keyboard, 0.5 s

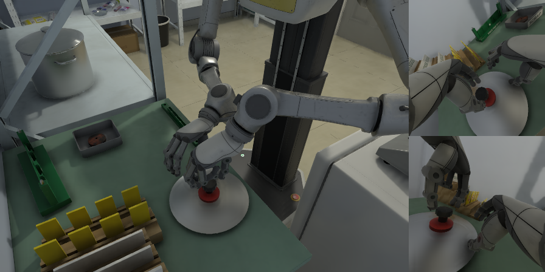R -48 589 529, -16 81 -56, -73 -48 -49, 61, tips 12 13 134, 25 90 136, 6 89 135, -11 90 131. L 9 548 465, 1 100 1, 94 -1 34, 47, tips 13 -19 134, 26 -82 135, 7 -82 135, -11 -44 71. Base. Camera 1476, 0 66 75, 100 0 0

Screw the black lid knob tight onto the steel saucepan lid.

R> z9 thumb -1 -1 0 L> d1 f13 s1 k1 q48
